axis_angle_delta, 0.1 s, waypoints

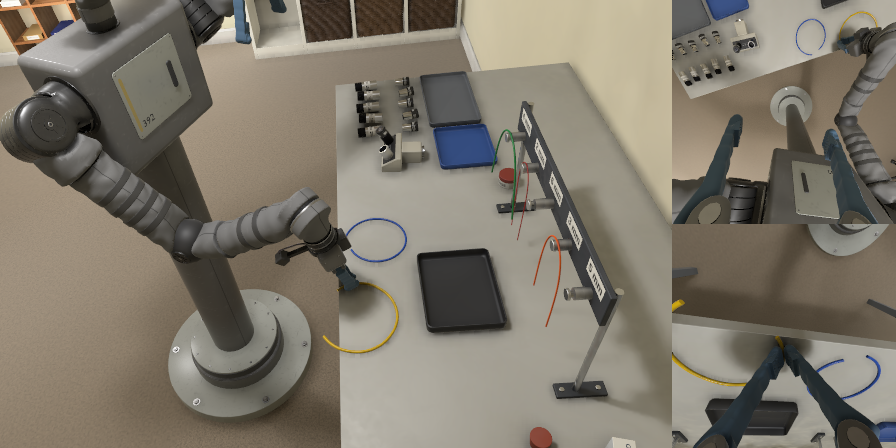R 571 -72 817, 19 19 -96, -73 69 -1, 2. L 303 154 1275, 0 0 -100, 2 -100 0, 124. Camera 969 -689 1752, -39 58 -71, 88 46 -11

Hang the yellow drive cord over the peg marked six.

right position: -0.5 1.7 0.0; rotation: 0.84 0.31 -0.45 0.6; gripper: 0.0
